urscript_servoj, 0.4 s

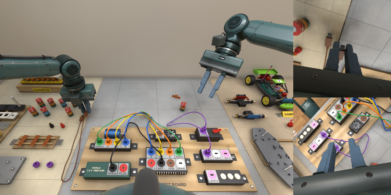R joints 98 39 -102 71 136 -101 71, 462 -192 994, -51 39 -77, 61 79 -1, 26. L joints 99 41 -119 86 99 -67 -135, 515 252 848, 0 0 -100, 7 -100 0, 12. Torso joints 363. Base. Head 0 43. Camera 112 0 1296, 73 0 -68, 0 -100 0
servoj([1.7189, 0.6817, -1.7799, 1.2365, 2.3691, -1.7565, 1.2391]) # right
rq_move(195) # right
servoj([1.7331, 0.7226, -2.0844, 1.5051, 1.7315, -1.1751, -2.3543]) # left
rq_move(227) # left
set_torso([0.363])
set_base([0.000, 0.000, 0.0000])
set_head([-0.0002, 0.7520])

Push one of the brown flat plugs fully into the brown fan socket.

servoj([1.7182, 0.6819, -1.7803, 1.2373, 2.3683, -1.7551, 1.2387]) # right
servoj([1.9893, 0.9110, -2.0793, 1.8630, 1.7711, -1.3206, -2.2087]) # left
rq_move(255) # left
